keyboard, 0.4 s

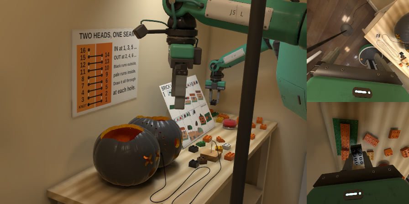R 379 483 2080, 0 100 -2, 94 -1 -34, 30. L 63 181 803, 0 100 0, -1 0 100, 110. Base. Camera 1345, 1 24 97, 100 -5 0

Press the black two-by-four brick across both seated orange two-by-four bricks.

R> a24 f24 w43 e13 x10
